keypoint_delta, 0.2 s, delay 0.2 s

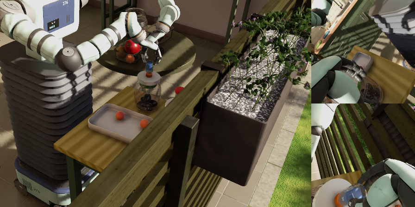R 30 701 1300, 1 100 0, 100 -1 2, 27, tips 13 18 104, 18 58 105, 3 58 104. L 32 734 1436, 0 100 0, 69 0 73, 50, tips 12 -8 105, 18 -70 105, 4 -71 106. Base. Camera 939, 4 58 82, 100 -8 0

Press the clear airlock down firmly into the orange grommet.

R502516499513499500482499500t501515497i499491498m501495499 L501501499498499498504499504t500500500i500501500m500500500 B500500500
